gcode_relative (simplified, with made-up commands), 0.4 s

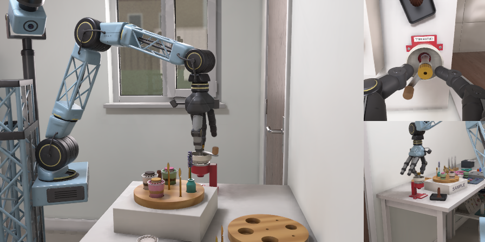R 562 -379 171, 0 1 -100, 44 90 1, 36, tips 0 -31 175, 30 125 156, 0 29 178, -30 124 157. Camera 222 -1555 417, 23 96 -14, 97 -23 -1

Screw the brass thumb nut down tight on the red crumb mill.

G91 G1 X0.4 Y-0.2 Z-0.1 A-0.4 B-0.3 C36.3 S35.9
